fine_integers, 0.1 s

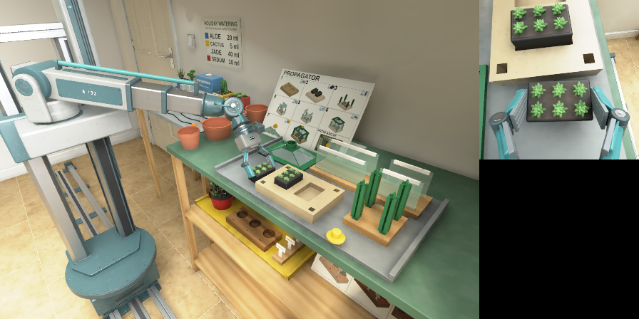R 662 432 863, 65 -6 -76, -8 -100 0, 79. Base. Camera 1199 -114 1343, -67 56 -49, 66 75 -4
66223,43186,86335,29143,-1189,10817,7901,0,0,0

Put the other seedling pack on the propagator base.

66319,43159,88435,29154,-1195,10803,6968,0,0,0
